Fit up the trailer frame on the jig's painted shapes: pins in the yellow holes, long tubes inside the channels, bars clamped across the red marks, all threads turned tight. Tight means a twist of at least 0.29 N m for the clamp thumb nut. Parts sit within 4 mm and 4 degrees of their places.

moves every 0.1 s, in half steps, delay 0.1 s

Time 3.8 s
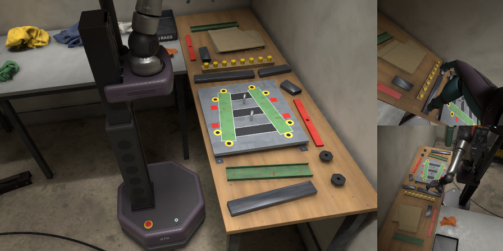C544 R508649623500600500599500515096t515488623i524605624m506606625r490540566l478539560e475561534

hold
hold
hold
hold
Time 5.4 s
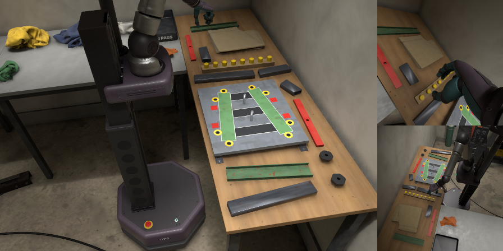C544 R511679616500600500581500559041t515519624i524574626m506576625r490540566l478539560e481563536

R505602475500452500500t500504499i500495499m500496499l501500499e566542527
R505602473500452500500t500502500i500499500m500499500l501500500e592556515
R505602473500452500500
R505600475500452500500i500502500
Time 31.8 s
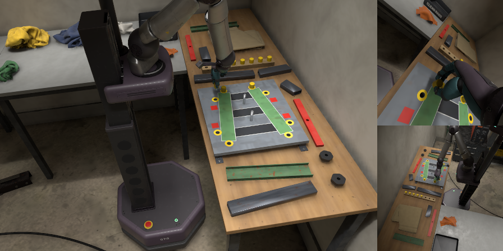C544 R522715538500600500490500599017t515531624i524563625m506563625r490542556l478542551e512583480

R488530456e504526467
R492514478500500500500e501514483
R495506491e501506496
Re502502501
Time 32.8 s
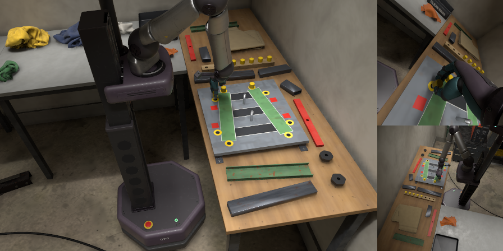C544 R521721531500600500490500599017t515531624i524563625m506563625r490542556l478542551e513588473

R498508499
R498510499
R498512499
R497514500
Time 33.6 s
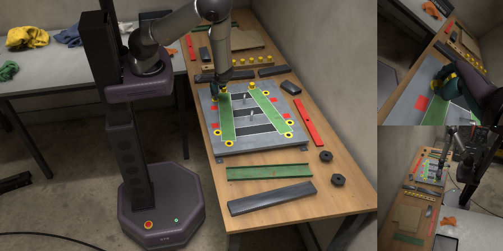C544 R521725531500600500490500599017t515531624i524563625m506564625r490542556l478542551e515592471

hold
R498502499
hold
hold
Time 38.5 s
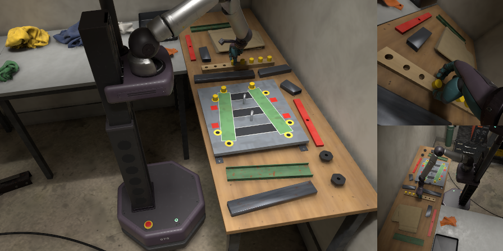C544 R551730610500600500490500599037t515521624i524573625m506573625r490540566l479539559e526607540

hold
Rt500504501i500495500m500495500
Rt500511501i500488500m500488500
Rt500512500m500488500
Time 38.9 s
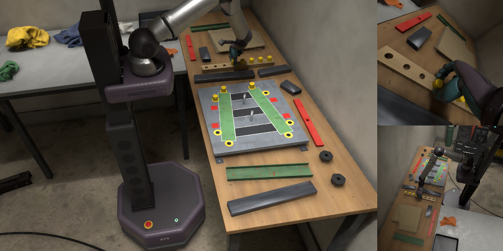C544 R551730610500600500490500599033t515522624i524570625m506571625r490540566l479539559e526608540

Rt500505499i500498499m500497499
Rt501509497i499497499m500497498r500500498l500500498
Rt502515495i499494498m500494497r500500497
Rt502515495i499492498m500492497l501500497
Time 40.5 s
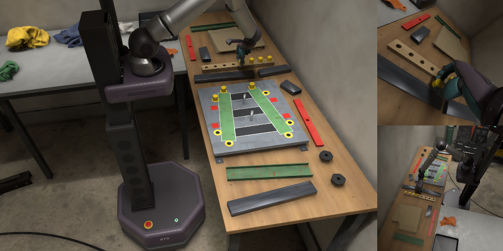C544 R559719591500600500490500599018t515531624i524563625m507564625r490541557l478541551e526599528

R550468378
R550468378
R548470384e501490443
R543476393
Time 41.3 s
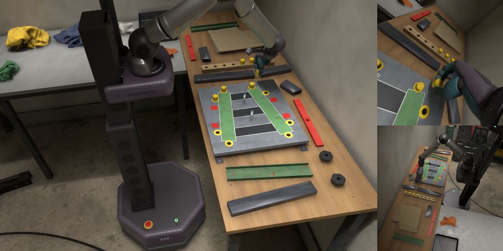C544 R575712555500600500490500599018t515531624i524563625m507563625r490542556l478541551e526594509

R526530435e520536467
R527542431e523544472
R524540440e522542487
R517532454e517532499
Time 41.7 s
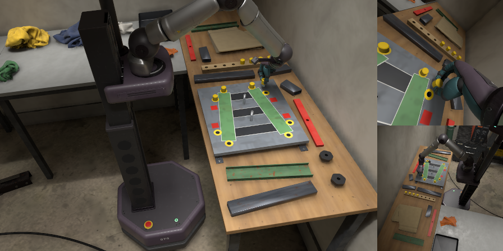C544 R580717543500600500490500599018t515531624i524563625m507563625r490542556l478541551e529599504

R509518476e510520501
Re504510501
hold
hold
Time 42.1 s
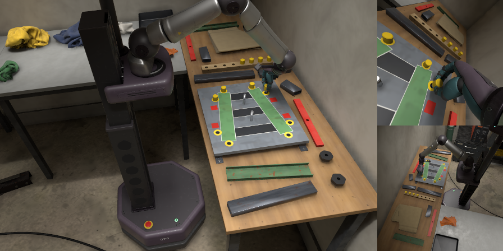C544 R582721539500600500490500599018t515531624i524563625m507563625r490542556l478541551e531603503

hold
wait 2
Rt500514495r499501500
R498502499
R498508499
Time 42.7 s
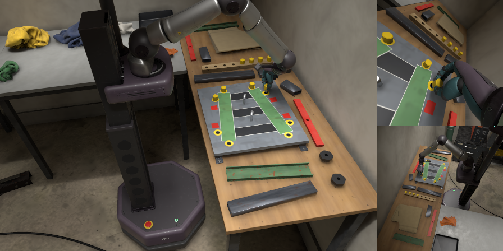C544 R582721539500600500490500599018t515531624i524563625m507564625r490542556l478541551e531603503

R498512499
R498512499
R498512499
R497512500
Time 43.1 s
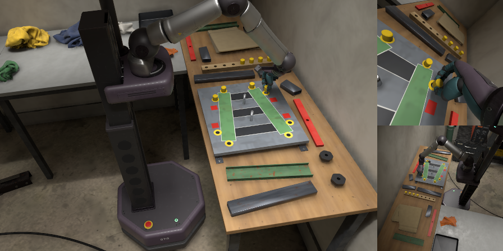C544 R582723539500600500490500599018t514531623i524563625m507564625r490543556l478541551e532605503

R498514499
R498514499
R498510499
R498506499
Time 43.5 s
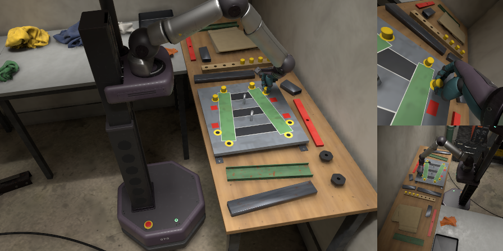C544 R582726539500600500490500599018t514531623i524563625m507564625r490543556l478541551e532606504

hold
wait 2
Rt501509498i499495498m499495498
Rt500501500i500499500m500499500
Rt500498500i500502500m500502500
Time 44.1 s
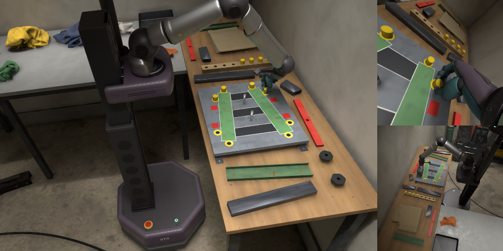C544 R582726539500600500490500599018t514531623i524563625m506564625r490543556l478541551e533607504

Rt500497500i500504500m501504500
Rt500495500i500507500m500506500r500499501l500499501
Rt500494500i500506500m500506500r500498504
Rt500496500m500504500r500499504l500499504
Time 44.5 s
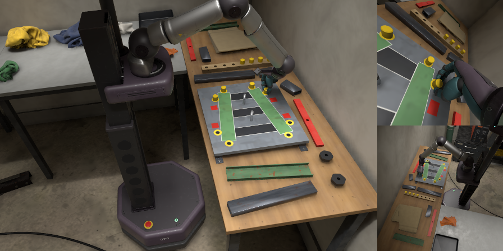C544 R582726539500600500490500599025t514527624i524567625m507567625r490543556l478541551e533607504

Ri500501500r500499507l501499503
Rl501499506
Rr500499505
R498494499r500500502l500499504
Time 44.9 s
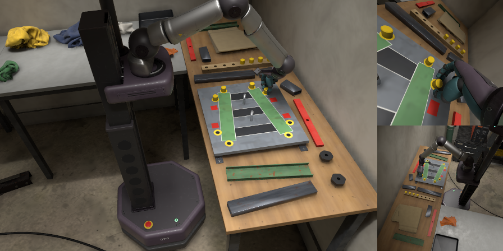C544 R582726539500600500490500599033t514523624i524571625m507571625r490541563l478540555e533607504

R498482499r500500502l500500502
R495468506t501498500i500502500m500502500
R491452524
R483450551
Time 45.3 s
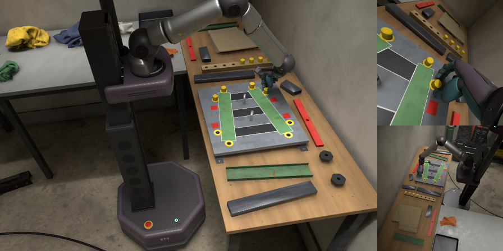C544 R582724540500600500490500599034t514523624i524571625m507572625r490540566l478539559e532605504

R478462583e485468537
R470482608
R468496622
R464502627
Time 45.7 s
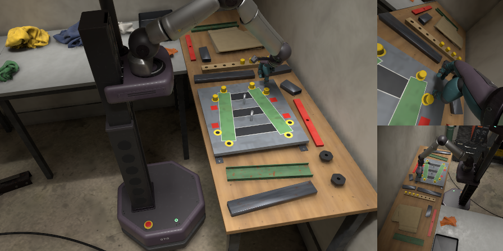C544 R579717552500600500490500599037t515521624i524573625m507573625r490540566l478539559e529599510

R464504627e494504563
R466506625
R466508625
R466510625
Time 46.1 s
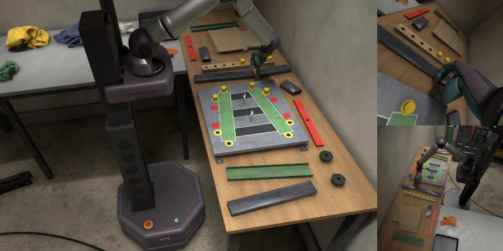C544 R573718574500600500490500599037t515521624i524573625m507573625r490540566l478539559e528600521

R466512625e493524570
R467512621
R469510612
R472508596
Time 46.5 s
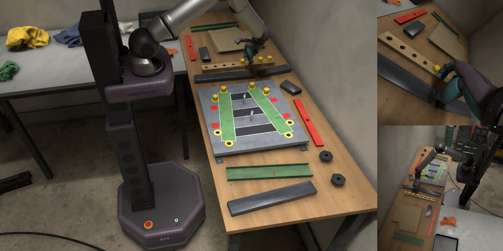C544 R568720596500600500490500599037t515521624i524573625m507573625r490540566l478539559e527603534

R479504571
R487502544
hold
R495498506
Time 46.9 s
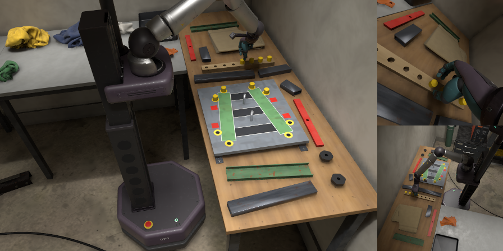C544 R564722610500600500490500599037t515521624i524573625m507573625r490540566l478539559e524606543

hold
hold
hold
R500506497
R500516497
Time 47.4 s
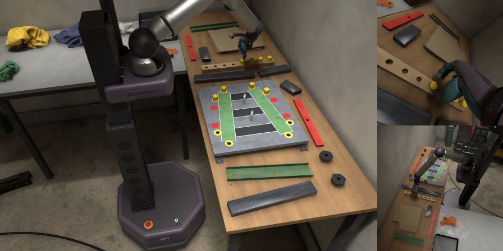C544 R563722611500600500490500599037t515521624i524573625m507573625r490540566l478539559e524606544

R500528497
R497538497
R497536497
R498528499e512526495
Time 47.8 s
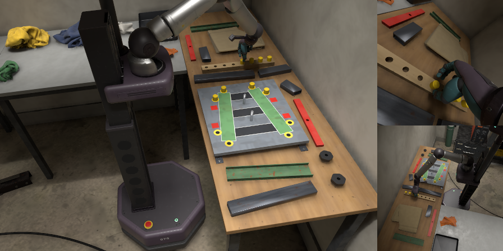C544 R563726611500600500490500599037t515521624i524573625m507573625r490540566l478539559e525610544

R500514497e511516491
Re506508492
R497500497
Rt500505500i500494500m500495500
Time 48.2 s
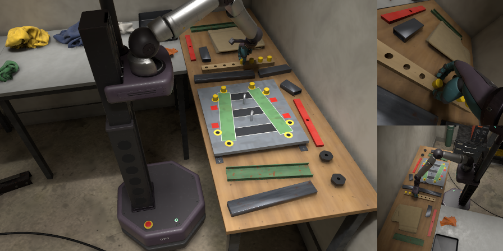C544 R564730611500600500490500599037t515521624i524573625m507573625r490540566l478539559e527613543

Rt500511500i500488500m500489500
Rm500489500
Rt500502500i500499500m500499500
Rt501506499i499499499m499499499r500500498l501500499
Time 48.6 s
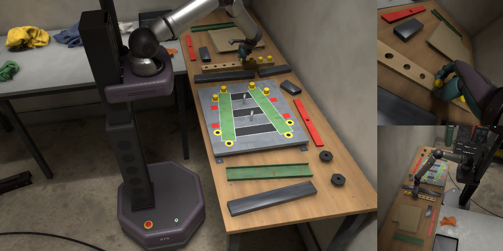C544 R563730611500600500490500599020t515529624i524564626m507565625r490540566l478539559e527613543

Rt501512496i499496498m499496497r500500497l501500497
Rt501515496i499493498m499493497
R498490499t501512497m500493498r500500497
R498480499t500508498i499494499m500495499r500500497l501501498
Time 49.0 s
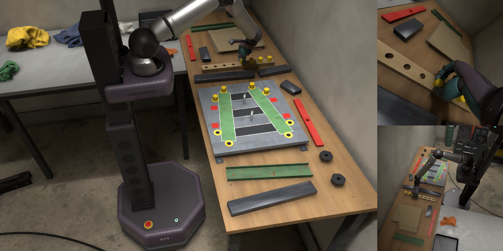C544 R563730611500600500490500599018t515531623i524564625m506565624r490540564l479539557e527613543

R498468499l501501498
R498462496r500500497l500501498
R494466485l500500498
R489476470t501510497i499494498m500494498r500501497l500500498
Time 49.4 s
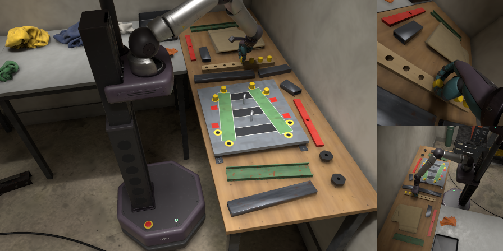C544 R563726611500600500490500599018t515531624i524563625m506565625r490540561l479540555e526610543

R479482441t501512497r500501497l500501498
R471480413t501514496i499493498m500493498l500501498
R463474388r500501498
R458472373t501515496i499491498m500491497l500501499e499442405
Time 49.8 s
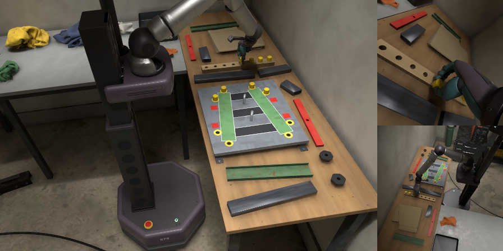C544 R561723603500600500490500599018t515531624i524563625m506564625r490541558l478541552e525603537

R456470369r500501499
R454472368
R454472368
R453472369e476454407
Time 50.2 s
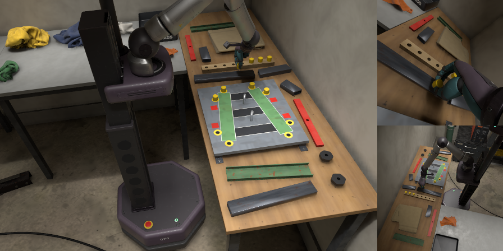C544 R554718581501600500490500599017t515531624i524562625m506564625r490542556l478542551e524593520

R456472369e471456410
R456474372
R462478387t502516495i499493497m500492497r500501499
R467484405
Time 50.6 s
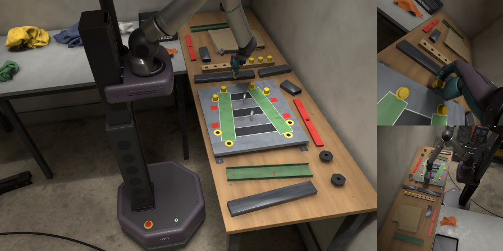C544 R546714558500600500490500599017t515531624i524562625m506564625r490542556l478542551e519585504

R473490423
R477496431
R477500431
R475504424e486496454
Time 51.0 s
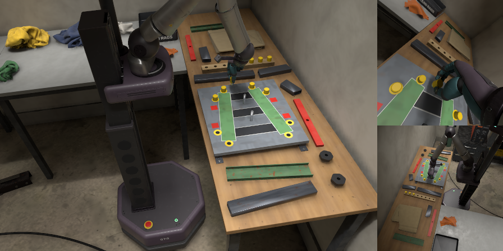C544 R541712544500600500490500599017t515531624i524562625m506564625r490543556l478542551e515581497

R469508406
R462510390
R456514375
R454514371
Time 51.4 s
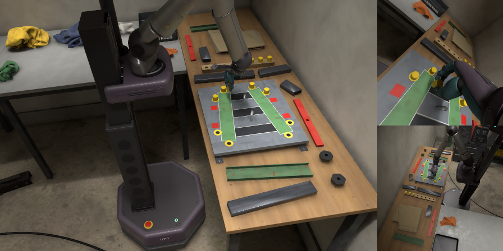C544 R537713528500600500490500599017t515531624i524562625m506564625r490543556l478542551e512580488

R454516368e476508433
R454516368
R454518368
R456520369500500500500
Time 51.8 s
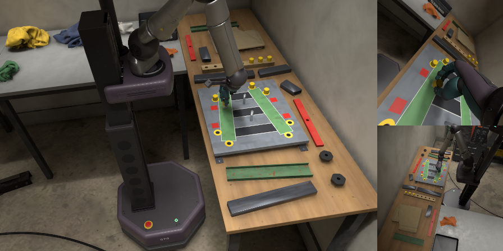C544 R529716506500600500490500599017t515531624i524562625m506564625r490543556l478542551e508581476

R458520376
R460520389e495522462
R470514415t503516495i498493498e501518477
R478510442
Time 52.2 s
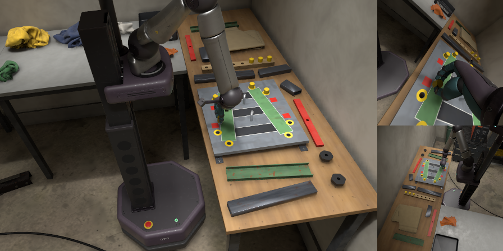C544 R522719484501600501490499599017t515531624i524562625m506564625r490543556l478542551e505584467

R487504468
hold
R497500497
hold
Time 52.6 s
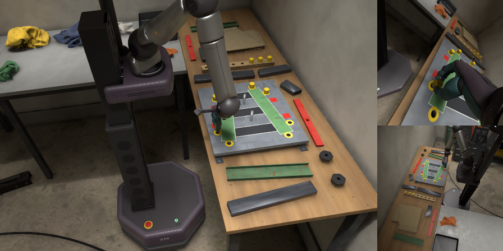C544 R519721476500600501490499599017t516531624i524563625m506564625r490543556l478542551e505586465

hold
hold
hold
R499498502
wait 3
R497498503
R496500502
R496504502
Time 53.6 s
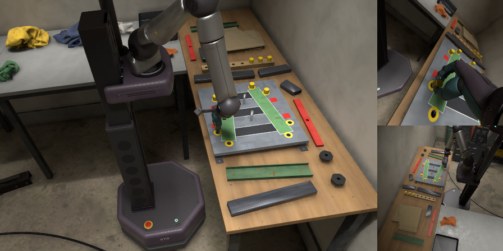C544 R520721476500600500490500599017t516531624i524563625m506564625r490543556l478542551e506586465

R497510500
R497512500
R499512502
R499512502
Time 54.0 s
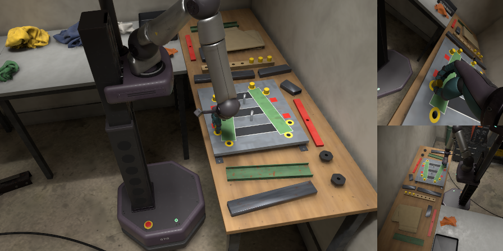C544 R519723476500600500490500599017t516531624i524563625m506564625r490543556l478542551e506587465

R499512502
R497514500
R497512500t501516495
R497508500
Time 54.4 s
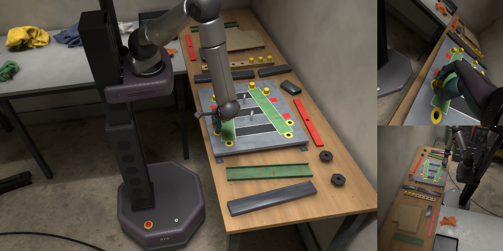C544 R520725476500600500490500599017t516531624i524563625m506564625r490543556l478542551e508589464

hold
hold
Rt500513496i499494498m500494497
Rt500505499i500498499m500498499
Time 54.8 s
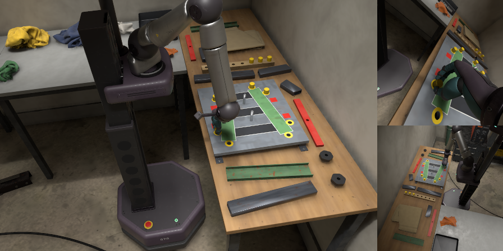C544 R520726476500600500490500599017t516531624i524563625m506564625r490543556l478542551e508590463

Rt500499500i500501500m500501500
Rt500497500i500503500m500503500
Rt500495500i500505500m500505500
Rt500493500i500507500m500507500r500499502l500500502
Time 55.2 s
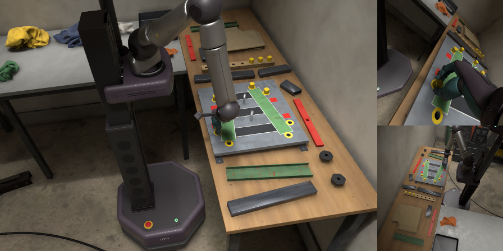C544 R520726476500600500490500599022t515528624i524565625m507566625r490543556l478542551e508590463

Rm500504500r500498506l501498505
Rt500497500i500503500r500499505l500498503
Rr500499503l501498505
Rr500498504l500500503
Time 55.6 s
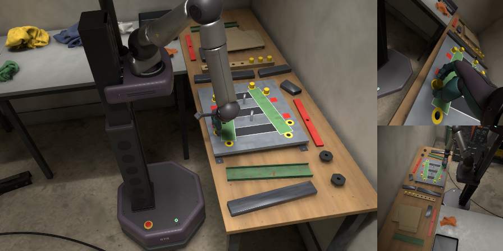C544 R520726476500600500490500599033t515523624i524571625m507571625r490541561l478540555e508590463

R497498500
R499488502l500500502
R499474504t500498500i500502500m500502500r500500502
R506456521
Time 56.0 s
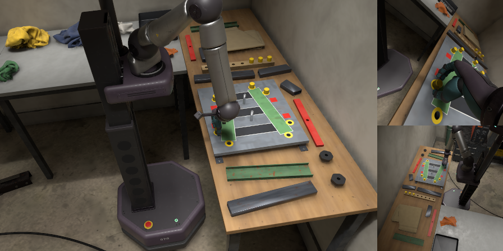C544 R520725476500600500490500599034t515523624i524571625m507571625r490539564l478540558e508590463

R515446541r500501501
R529454574r500501501l501499501e493460549
R540470602e506472552
R547484618e518484554
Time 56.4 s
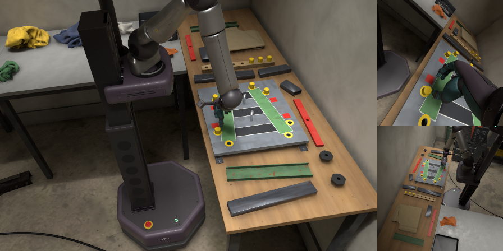C544 R523717484500600500490500599037t515521624i524573625m507573625r490540566l479539559e506583470

R548488624e523492556
R549490625e526496556
R549492625e526498556
R549492625e528502557
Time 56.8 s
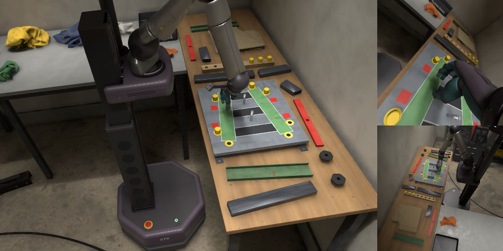C544 R532716506500600500490500599037t515521624i524573625m507573625r490540566l479539560e510581480

R549494625e526506559
R549496625e528510560
R549498625e528516563
R551500623e531518565
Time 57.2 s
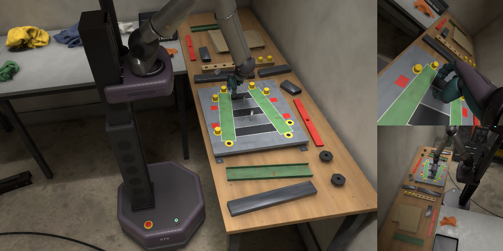C544 R541715528500600500490500599037t515521624i524573625m507573625r490540566l479539560e514582490

R551504623e532524568
R551506623e532528571
R549510625e531532573
R549508625e528534576
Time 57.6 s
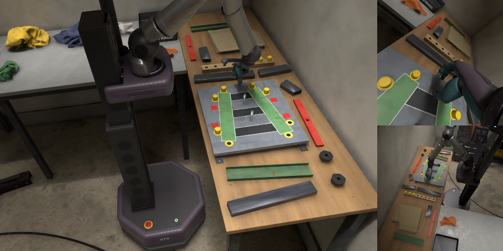C544 R550716549500600500490500599037t515521624i524573625m507573625r490540566l479539560e520586502

R549510622e525538579
R549510622e521542580
R549510622e517544582
R549510622e515550585
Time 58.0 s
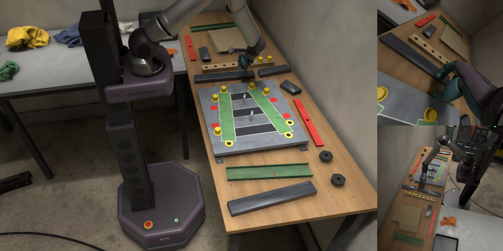C544 R559718571500600500489500599037t515521624i524573625m507573625r490540566l479539560e524592516

R549510622e512554586
R550510620e509560586
R550510620e506564586
R547510615e503568581
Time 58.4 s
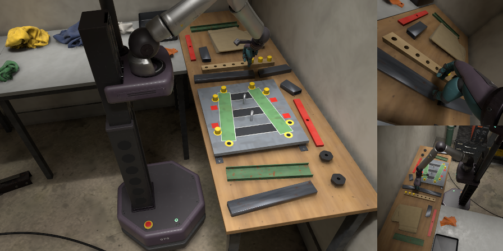C544 R568720593500600500490500599037t515521624i524573625m507573625r490540566l479539560e526601531

R542508606
R531506581
R522502555
R511500527
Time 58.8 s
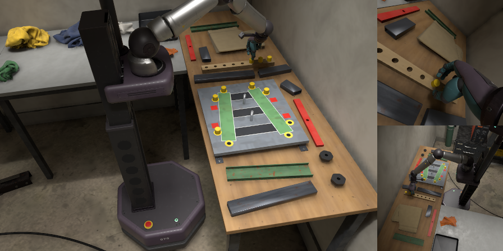C544 R575722610500600500490500599037t515521624i524573625m507573625r490540566l479539560e526612544

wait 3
R498498499
hold
R498502499
R498508496
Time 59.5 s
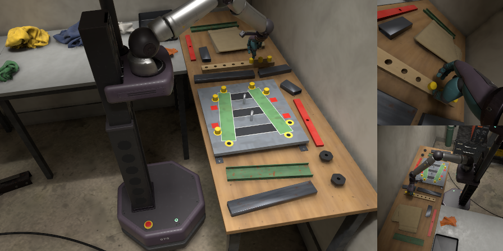C544 R576722613500600500490500599037t515521624i524573625m507573625r490540566l479539560e526615547

R498520496
R497532495
R498538496
R497534497
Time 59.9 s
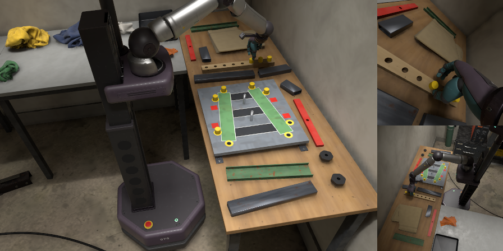C544 R576725613500600500490500599037t515521624i524573625m507573625r490540566l479539560e526617547

R497524497
hold
hold
hold
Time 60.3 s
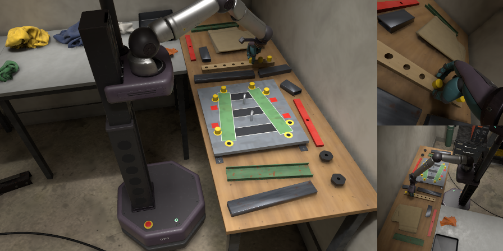C544 R576730613500600500490500599037t515521624i524573625m507573625r490540566l479539560e527620547

Rt500511500i500490500m500489500
Rt500512500i500489500m500488500
Rt500508500i500492500m500492500
Rt500504499i499499499m500499499r500500499l500500499
